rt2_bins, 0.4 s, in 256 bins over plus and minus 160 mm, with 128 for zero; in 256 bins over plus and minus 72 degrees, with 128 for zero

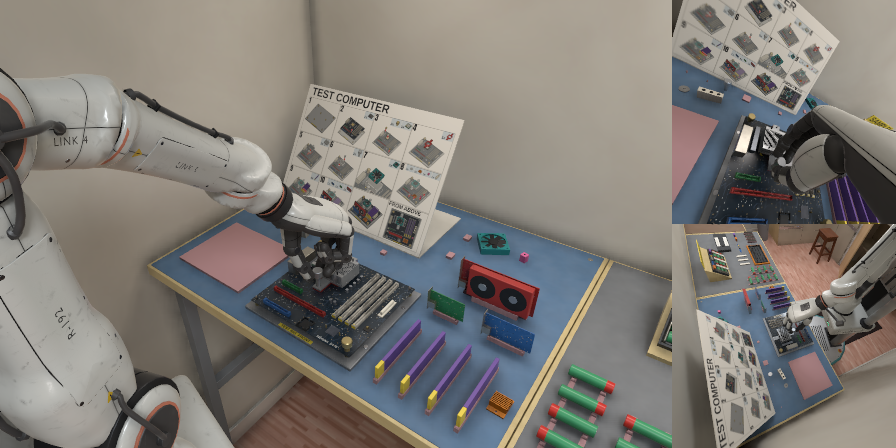R 466 191 76, 0 0 -100, 100 -6 0, 13, tips 21 49 177, 33 83 178, 9 83 179, -14 57 94, -30 55 84. Base. Camera 65 -424 667, 49 67 -56, 79 -61 -4

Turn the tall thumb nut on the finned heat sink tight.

0 128 128 128 128 129 72 255 129 139 124 128 124 127 127 124 126 128 128 125 128 128 125 128 128 128
